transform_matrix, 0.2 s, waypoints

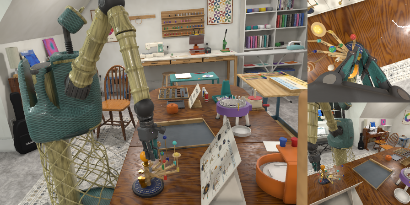R 356 -666 968, 5 -8 -100, -83 -55 0, 12. Base. Camera 132 -1646 1560, 24 92 -32, 96 -27 -8
matrix: 0.551 -0.833 0.049 0.356 -0.829 -0.553 -0.080 -0.666 0.094 0.003 -0.996 0.968; gripper: 0.012
base: 0.000 0.000 0.000

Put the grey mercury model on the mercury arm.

matrix: 0.551 -0.833 0.049 0.356 -0.829 -0.553 -0.080 -0.666 0.094 0.003 -0.996 0.965; gripper: 0.000
